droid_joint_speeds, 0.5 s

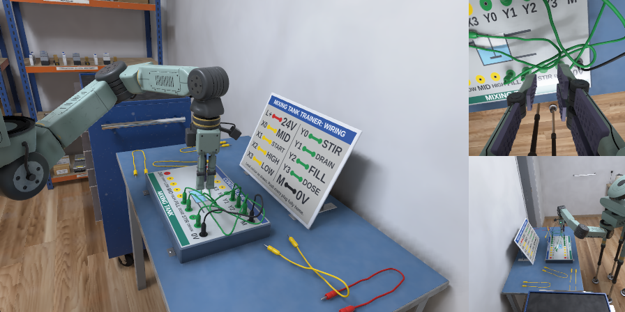R joints -24 112 74 109 64 99 -59, 576 -242 177, 0 4 -100, -51 -86 -3, 25. Torso joints 581. Base. Camera 136 -739 560, 67 60 -43, 69 -72 6

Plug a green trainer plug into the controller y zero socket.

[-0.02, -0.03, 0.00, -0.23, 0.13, 0.30, 1.44, 0.79, 0.000, 0.000, 0.000, 0.000]
